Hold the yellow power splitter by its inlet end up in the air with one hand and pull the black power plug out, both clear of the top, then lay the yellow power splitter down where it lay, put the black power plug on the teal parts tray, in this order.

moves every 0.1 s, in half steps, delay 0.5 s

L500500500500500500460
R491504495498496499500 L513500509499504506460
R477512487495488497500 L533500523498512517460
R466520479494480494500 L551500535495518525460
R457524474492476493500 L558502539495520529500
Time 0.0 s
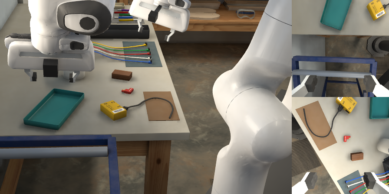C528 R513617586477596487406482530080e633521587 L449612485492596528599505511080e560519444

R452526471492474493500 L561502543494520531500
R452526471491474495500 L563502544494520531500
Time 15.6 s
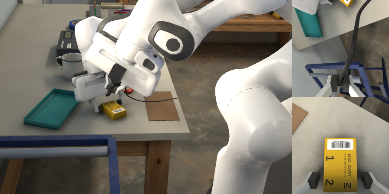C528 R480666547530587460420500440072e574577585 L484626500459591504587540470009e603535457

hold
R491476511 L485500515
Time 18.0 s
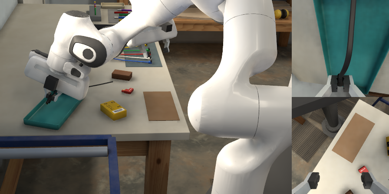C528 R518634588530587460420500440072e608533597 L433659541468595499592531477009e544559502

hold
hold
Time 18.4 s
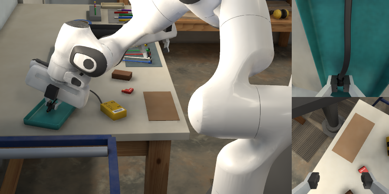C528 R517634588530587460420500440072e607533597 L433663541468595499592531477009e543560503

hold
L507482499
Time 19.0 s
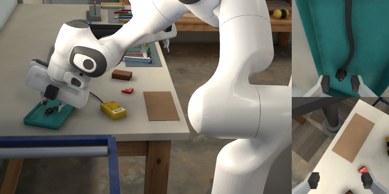C528 R517634588530587460420500440072e607533597 L433663541468595499592531477036e543560503

L524426502e533456470
L521438500
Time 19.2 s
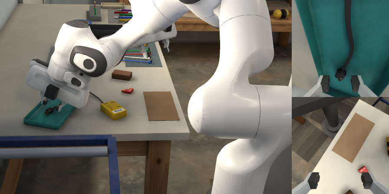C528 R517634588531587460420500440072e607533597 L434661541468595499592531477036e545558502

L518454501
L509476500
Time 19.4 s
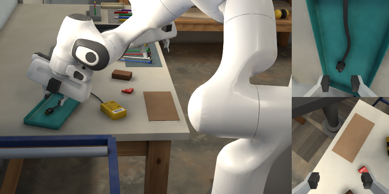C528 R517634588531587460420500440072e607533597 L436654541468595499592531477036e549553499

hold
L499500502
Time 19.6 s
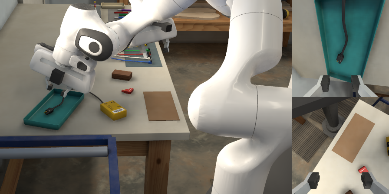C528 R517634588531587460420500440072e607533597 L439646541468595500592531477036e553548496

hold
hold
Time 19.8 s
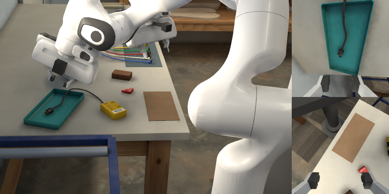C528 R518634588531587460420500440072e607533597 L441639541468595500592531477036e555546494

hold
hold
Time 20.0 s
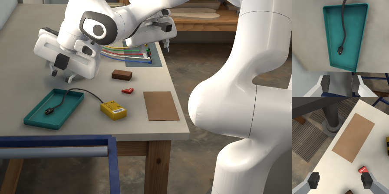C528 R517634588531587460420500440072e607533597 L442637541468595499592531477036e556545493

hold
hold
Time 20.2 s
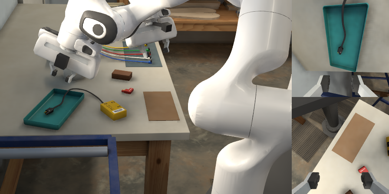C528 R518634588531587460420500440072e607533597 L442637541468595499592531477036e556545494

hold
hold
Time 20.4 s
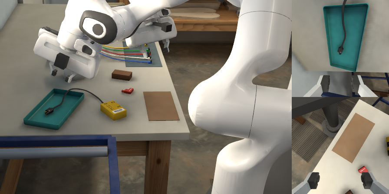C528 R517634588530587460420500440072e607533597 L442637541468595499592531477036e556545494

hold
hold
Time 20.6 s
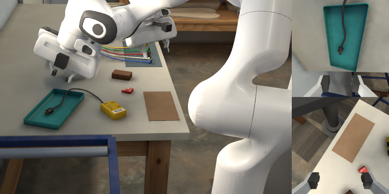C528 R518634588530587460420500440072e607533597 L442637541468595499592531477036e556545494

hold
hold
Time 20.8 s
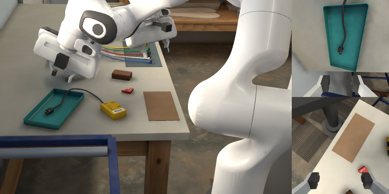C528 R518634588530587460420500440072e607533597 L442637541468595499592531477036e556545494

hold
hold
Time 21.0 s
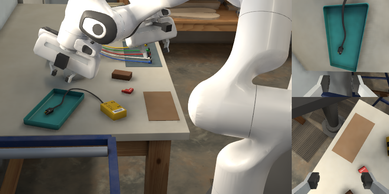C528 R518634588530587460420500440072e607533597 L442637541468595499592531477036e556545494

done
